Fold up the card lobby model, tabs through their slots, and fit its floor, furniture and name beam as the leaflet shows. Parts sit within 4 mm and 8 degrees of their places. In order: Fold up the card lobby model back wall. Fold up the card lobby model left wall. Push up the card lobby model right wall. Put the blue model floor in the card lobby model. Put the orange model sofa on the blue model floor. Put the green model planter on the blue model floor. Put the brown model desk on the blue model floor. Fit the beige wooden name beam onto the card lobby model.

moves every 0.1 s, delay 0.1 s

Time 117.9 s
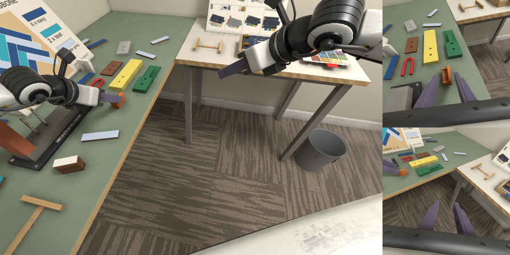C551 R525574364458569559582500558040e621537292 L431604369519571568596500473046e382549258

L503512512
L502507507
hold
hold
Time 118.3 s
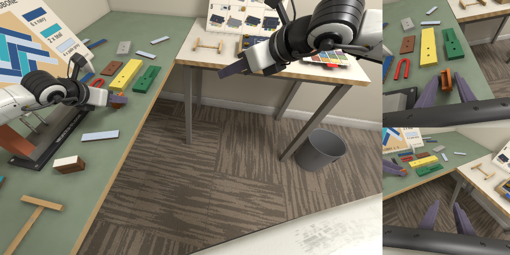C551 R525574364458569559582500558040e621537292 L433609374519571568596500473046e386551262

hold
hold
L500500500500501500460
L500500500500501500460
L499500500500500500460
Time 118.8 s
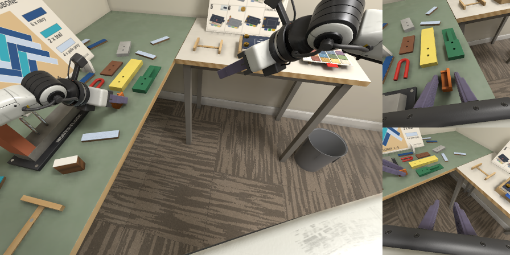C551 R525574364458569559581500558040e621537292 L433609374519571568596500473046e385551262

hold
hold
L500500500500500500475
L500497500
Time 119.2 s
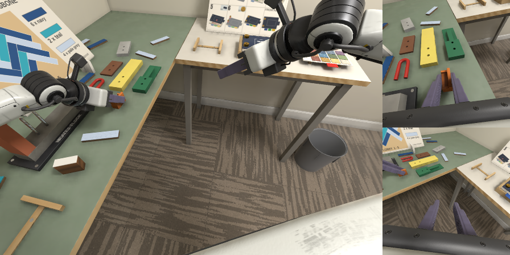C551 R525574364458569559581500558040e621537292 L433609374519571568596500473025e385551262

L500484500
L500470500
L500458500e496480500
L500452500e496475500
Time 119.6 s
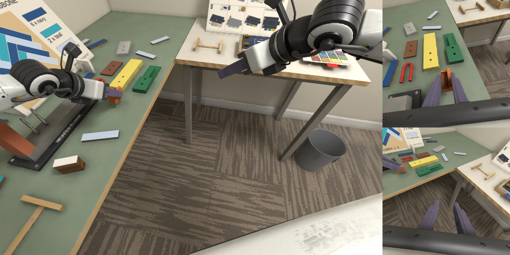C551 R525574364458569559581500558040e621537292 L432600374519571568596500473025e385549262

L500449500
L500449500
L501449500
L501450501
